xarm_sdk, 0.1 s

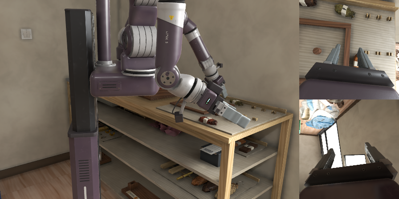R 296 -431 1055, 86 -12 -50, 13 99 -2, 94. L 568 271 946, 52 24 -82, 41 -91 -1, 54. Base. Camera -55 -1078 1277, 16 96 -25, 99 -16 1
right.set_servo_cartesian([295.5, -431.0, 1054.6, -177.9, 60.1, 174.3])
right.set_gripper_position(850)
left.set_servo_cartesian([568.3, 270.7, 945.9, -179.2, -35.1, 23.7])
left.set_gripper_position(489)
base.move(0.0, 0.0, 0.0)

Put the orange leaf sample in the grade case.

right.set_servo_cartesian([295.4, -431.2, 1054.6, -177.9, 60.1, 174.3])
left.set_servo_cartesian([565.2, 226.9, 938.2, -179.7, -35.1, 23.6])
left.set_gripper_position(493)
